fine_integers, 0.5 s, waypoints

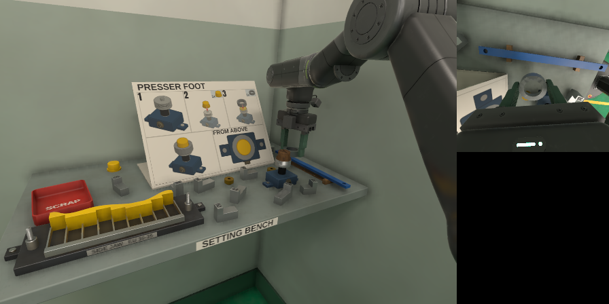R 677 -282 72, -1 0 -100, -99 -15 1, 55. Camera 166 295 331, 78 -52 -34, -54 -84 3
67681,-28162,7223,23760,-20530,-98,5500

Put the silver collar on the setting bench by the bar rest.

67682,-28163,1623,23774,-20516,-63,4505
